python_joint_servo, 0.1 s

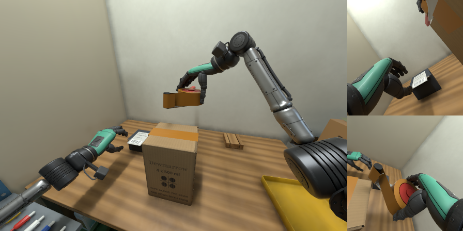R joints 92 16 -30 70 67 -88 -10, 637 -55 329, 14 22 -96, 63 73 26, 96, tips 15 -11 123, 21 109 123, 5 106 126, -12 105 122, -28 101 104. L joints 16 57 -10 124 12 -27 46, 590 233 134, 74 -19 -64, -62 17 -76, 40, tips 15 -19 124, 21 -74 125, 4 -75 125, -12 -75 122, -28 -77 109. Torso joints 204. Base. Head 1 13. Camera 175 2 437, 92 2 -40, 2 -100 0
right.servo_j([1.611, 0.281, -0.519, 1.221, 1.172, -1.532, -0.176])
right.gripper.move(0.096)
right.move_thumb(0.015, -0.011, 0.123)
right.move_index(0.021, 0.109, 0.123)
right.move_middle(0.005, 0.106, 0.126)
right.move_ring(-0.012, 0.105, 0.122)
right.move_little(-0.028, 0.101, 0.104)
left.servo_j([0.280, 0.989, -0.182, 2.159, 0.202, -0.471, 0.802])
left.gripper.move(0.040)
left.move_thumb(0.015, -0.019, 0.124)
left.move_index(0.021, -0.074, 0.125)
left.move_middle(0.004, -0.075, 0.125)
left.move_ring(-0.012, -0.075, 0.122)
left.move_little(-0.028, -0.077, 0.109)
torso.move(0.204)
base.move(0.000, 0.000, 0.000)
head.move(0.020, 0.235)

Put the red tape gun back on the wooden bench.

right.servo_j([1.622, 0.227, -0.545, 1.030, 1.142, -1.440, -0.308])
right.gripper.move(0.089)
right.move_thumb(0.009, 0.011, 0.125)
right.move_index(0.019, 0.089, 0.128)
right.move_middle(0.005, 0.090, 0.127)
right.move_ring(-0.008, 0.095, 0.124)
left.servo_j([0.279, 0.988, -0.182, 2.157, 0.202, -0.470, 0.802])
left.move_index(0.021, -0.074, 0.126)
left.move_little(-0.027, -0.077, 0.109)
